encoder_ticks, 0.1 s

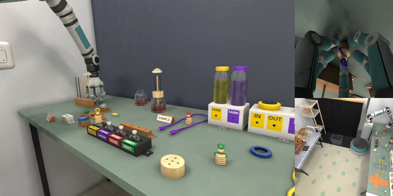R joints -19 56 90 1 33 127, 608 201 23, 0 0 -100, -31 -95 0, 34, tips 0 -26 147, 24 -8 146, 15 20 146, -15 21 146, -24 -7 146. Torso joints 764. Base. Camera 50 -743 249, 72 66 -21, 66 -75 -5
1828,2690,3070,2055,2426,3492,34,0,-26,147,24,-8,146,15,20,146,-15,21,146,-24,-7,146,764,0,0,2048

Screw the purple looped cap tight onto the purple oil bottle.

1828,2690,3070,2055,2426,3492,33,0,-23,147,23,-8,146,14,19,146,-14,20,146,-22,-7,146,764,0,0,2048
